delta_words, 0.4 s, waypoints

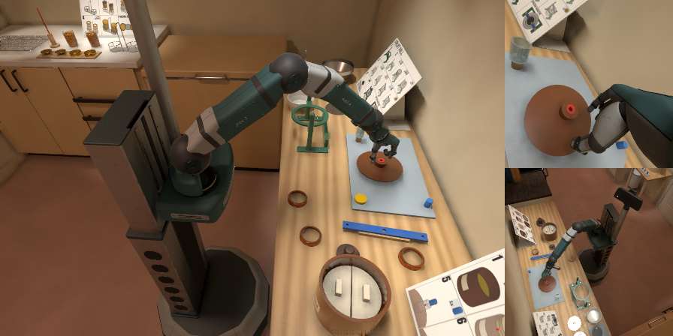R 458 774 823, 0 100 -2, 95 1 30, 38, tips 15 10 124, 15 83 125, 6 43 74. Base. Camera 872, -3 70 71, 100 4 0

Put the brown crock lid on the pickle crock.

R right 19 down 17 away 38 tipaway 1 ccw 1 open 2t500498500i500500500m500500500 B500500500
